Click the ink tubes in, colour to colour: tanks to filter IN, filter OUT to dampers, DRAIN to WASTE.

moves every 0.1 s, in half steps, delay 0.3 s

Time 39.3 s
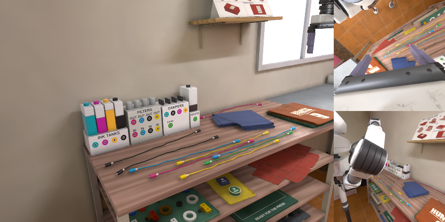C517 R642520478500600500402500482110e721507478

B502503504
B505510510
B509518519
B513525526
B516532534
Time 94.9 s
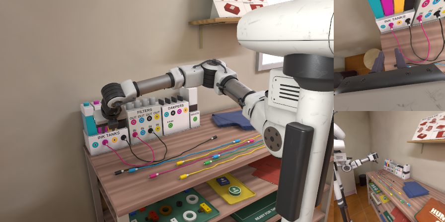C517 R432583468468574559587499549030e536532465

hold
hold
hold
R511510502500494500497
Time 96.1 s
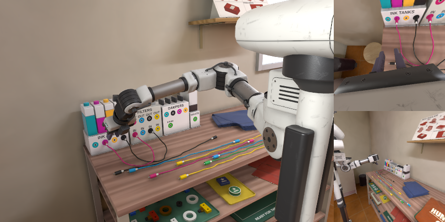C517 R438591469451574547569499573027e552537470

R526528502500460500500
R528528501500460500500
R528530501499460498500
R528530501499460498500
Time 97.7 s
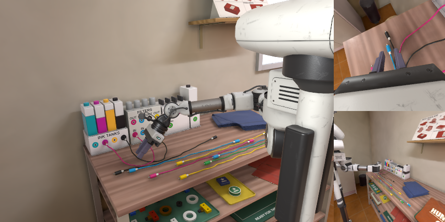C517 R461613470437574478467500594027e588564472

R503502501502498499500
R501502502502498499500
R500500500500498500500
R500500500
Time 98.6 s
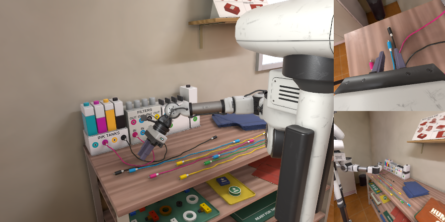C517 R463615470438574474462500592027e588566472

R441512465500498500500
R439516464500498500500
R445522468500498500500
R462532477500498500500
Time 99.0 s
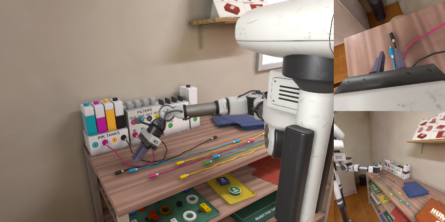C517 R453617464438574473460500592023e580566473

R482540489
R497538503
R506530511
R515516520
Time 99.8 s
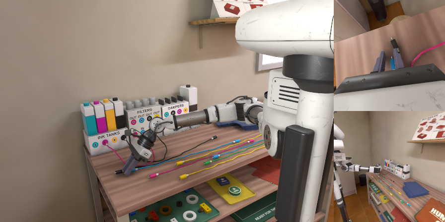C517 R448627463439574473459500591023e573571473

R515500507
R508500504
hold
hold
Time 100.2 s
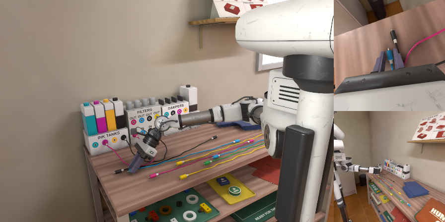C517 R452627466439574473459500591023e578572473

R500500500500500500477
hold
hold
hold
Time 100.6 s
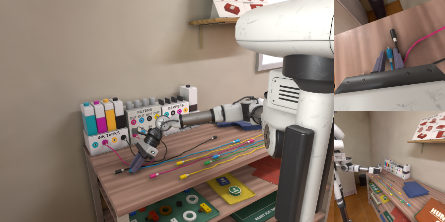C517 R453627466439574473459500591023e578572473

hold
hold
hold
hold
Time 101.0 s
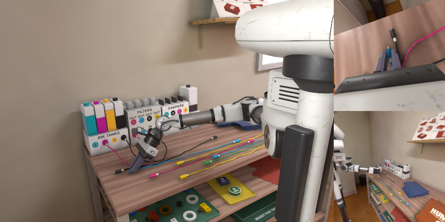C517 R453627466439574473459500591013e578572473

R495480504500506500500
R486460509500512500500
R476442515500522500500
R467438520500530500500
R462444526500536500500
R460456526502538499500
R461470528502540499500
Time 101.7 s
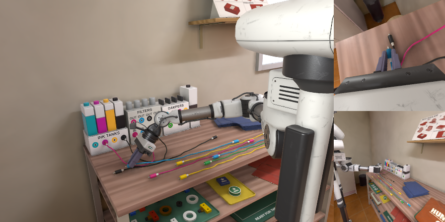C517 R449618468436574479469500595013e576563474

R460478526500540500500
R461488528501540502500
R461494528501540502500
R463498528500540500500
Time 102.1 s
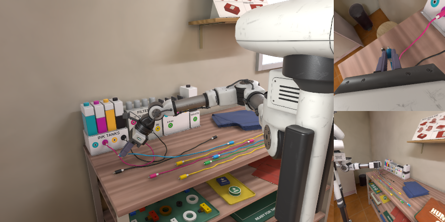C517 R441610473434575497496500600013e569550474

R463500528500540500500
R463500528501540502500
R463498528501540502500
R465498527500540500500
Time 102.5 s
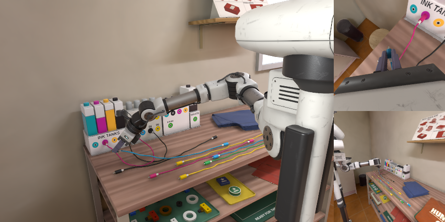C517 R434609479435575515523500597013e559546473

R466500524500538500500
R466500524502538499500
R466502524502538499500e434500481
R466504524500540500500
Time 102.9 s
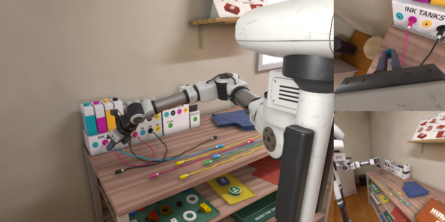C517 R426609484441574532549500587013e547547471

R466506524500540500500
R466508524500538500500
R467512526502536499500
R467522533502532499500
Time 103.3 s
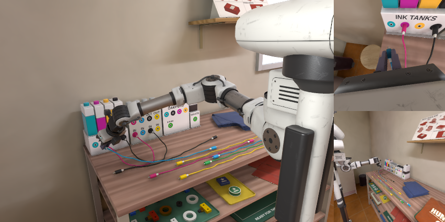C517 R419609489453574547571500571013e533548466

R467528539503524501500
R471530540501514502500
R479522537
R488512525500500500500
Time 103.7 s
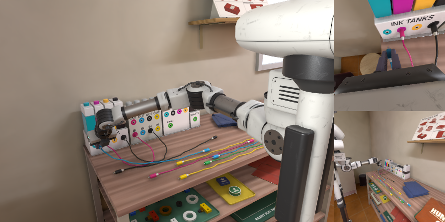C517 R412613495466574557586500552013e520553460

R493504515
hold
R497500503
hold
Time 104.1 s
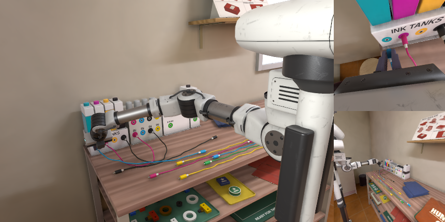C517 R408617502468574559588500548013e515557457

hold
hold
R500500500
R499500503
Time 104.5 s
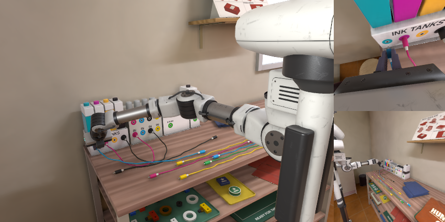C517 R408617503467574559587500549013e515557457

R496498508497500499500
R493498511
R494498508
R496498508
R496498508
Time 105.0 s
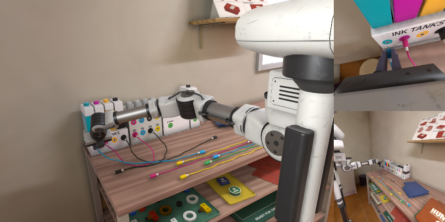C517 R407616504468575558587500549013e514558456

R495500510
R493500509
R493500511
R493500515
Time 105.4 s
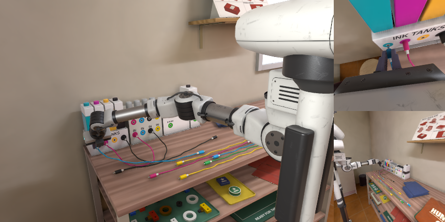C517 R406616505468575558587500548013e513558455

R489502523
R487504524503500501500
R486506526
R485506529
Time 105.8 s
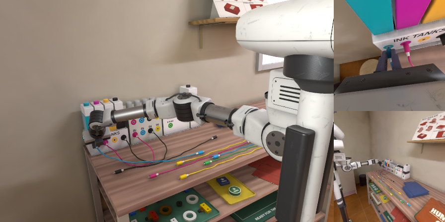C517 R405616507468576557588500548013e511559453

R486506526
hold
R488506521
R492504513
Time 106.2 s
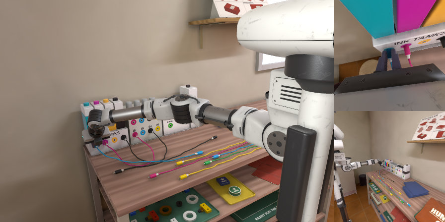C517 R405616508470576557588499548013e509560452

R496504506
R501502497
R502502495
hold
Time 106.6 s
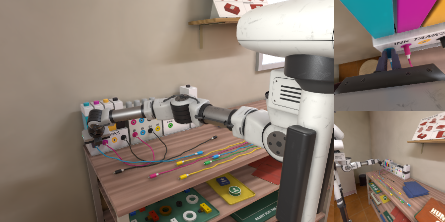C517 R405616508469576558588499548013e510560453

hold
R502502495497500499514
hold
hold
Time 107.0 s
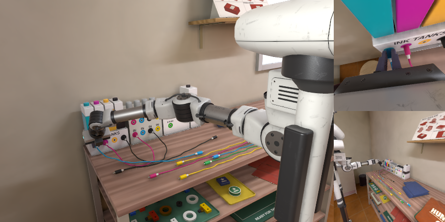C517 R405616508468574559588500548013e511559454

hold
hold
hold
R500496500
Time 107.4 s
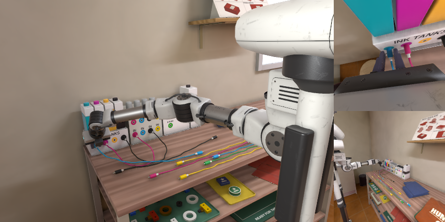C517 R405616507468575558587500548027e511559454

R505480490
R514464480502502499500
R538454476502512499500
R562458476500522500500
R581474484501532502500
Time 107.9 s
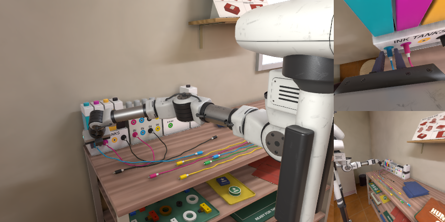C517 R406614505468575558588500548027e513556455

R590492492500538500500
R594502495500542500500
R594502495500542500500e533480516
R595502494500542500500e532478514
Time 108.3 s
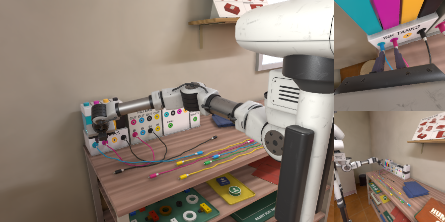C517 R419607501478574563594500533027e522549461

R595502494500542500500
R595502493499542498500
R595502493499542498500
R595500493500542500500
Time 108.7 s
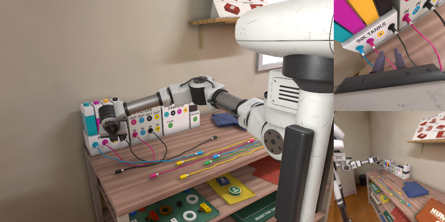C517 R438607500496574567600501505027e529545464

R595500493500544500500
R594500491500544500500
R593500489498542501500
R593500489498542501500e536476507
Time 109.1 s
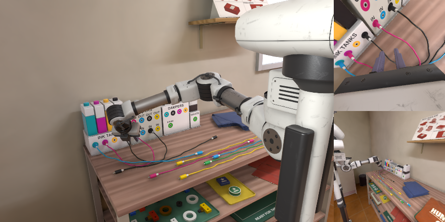C517 R457608499515574565597501477027e537544467

R594500491499542498500e535468503
R594502491499542498500e535472503
R593506489499542498500e537472502
R593510489500542500500e539476503
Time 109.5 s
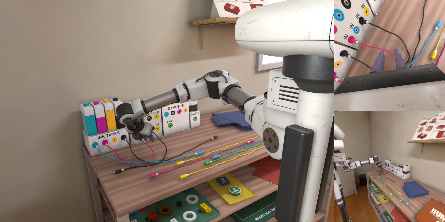C517 R476608497533575558586501450027e544540469

R591514488500542500500
R591518488500542500500
R588522486499540498500
R579520490499536498500e540488501
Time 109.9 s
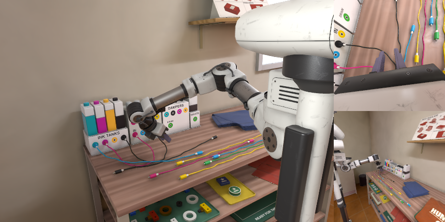C517 R495609495548574546568501427027e553536470

R564518490500530500500e527482497
R540510494500520500500e518482496
R520508495498510501500e511498501
R508504499
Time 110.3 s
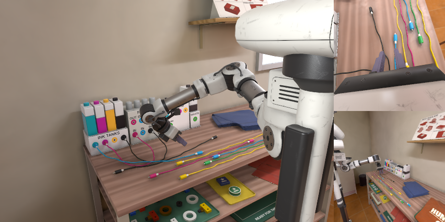C517 R512613492559574531546500411027e561535470

R504502501500502500500
R502500499
hold
hold
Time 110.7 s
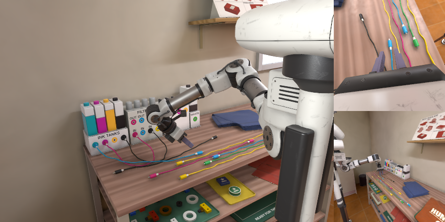C517 R516615492561575527540500408027e563534470

hold
R515512506500502500500
R529524511500504500500
R544536517500504500500
R546542516500504500500
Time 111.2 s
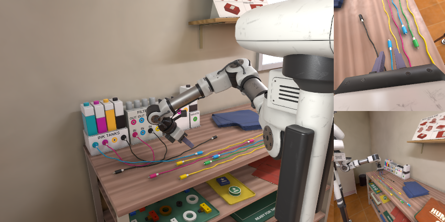C517 R517615492561574526539500408027e563534471

R538544512500504500500
R524540509
R511528507
R505518502
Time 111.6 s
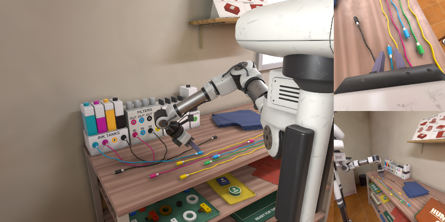C517 R526623495562574524536500407027e569538472

hold
hold
R500502500500500500473
hold
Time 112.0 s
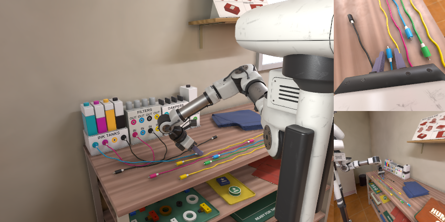C517 R527627496562574524536500407026e569540472

hold
hold
hold
hold
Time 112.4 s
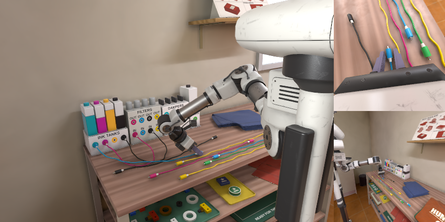C517 R527628496562574524536500407014e569540472

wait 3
R493480505500494500500
R484458510500486500500
R470440517500476500500
R461438522499468498500
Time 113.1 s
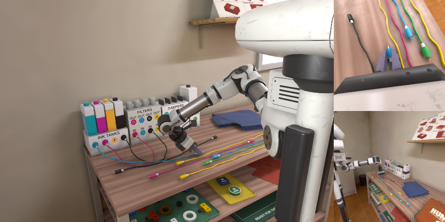C517 R527627496562574525537500407013e569539472

R454446526499462498500
R452456527500460500500
R452466527500460500500
R450476528500460500500
